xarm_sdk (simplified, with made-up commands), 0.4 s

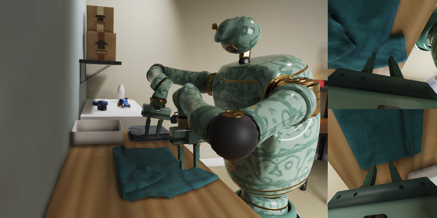R 446 -155 69, 15 0 -99, 99 0 15, 34. L 378 111 45, -7 5 -100, -100 0 7, 36. Base. Camera 643 792 337, -24 -96 -16, -97 24 5
right.set_servo_cartesian([446.4, -155.1, 69.2, 171.3, -0.2, 90.1])
right.set_gripper_position(263)
left.set_servo_cartesian([378.4, 110.6, 45.4, 175.8, 2.8, -90.2])
left.set_gripper_position(275)
base.move(0.0, 0.0, 0.0)

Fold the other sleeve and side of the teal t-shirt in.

right.set_servo_cartesian([414.6, -155.5, 59.6, 175.2, -0.4, 90.1])
left.set_servo_cartesian([345.2, 112.9, 49.8, 178.0, 5.7, -90.3])
